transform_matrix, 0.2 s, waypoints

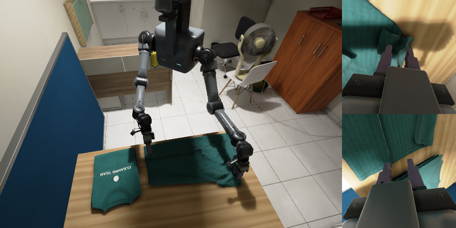R 641 151 878, 38 32 -87, 65 57 50, 36. L 488 701 842, 20 17 -97, 73 63 26, 31. Base. Camera 1042 537 1838, -58 -33 -75, -50 87 1
right matrix: -0.659 0.651 0.377 0.641 0.752 0.574 0.324 0.151 -0.005 0.497 -0.868 0.878; gripper: 0.036
left matrix: -0.656 0.728 0.197 0.488 0.754 0.635 0.168 0.701 -0.002 0.259 -0.966 0.842; gripper: 0.031
base: 0.000 0.000 0.000

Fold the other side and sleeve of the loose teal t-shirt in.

right matrix: -0.659 0.651 0.376 0.641 0.752 0.574 0.324 0.151 -0.005 0.497 -0.868 0.878
left matrix: -0.657 0.735 0.170 0.494 0.754 0.641 0.141 0.701 -0.005 0.221 -0.975 0.850; gripper: 0.035
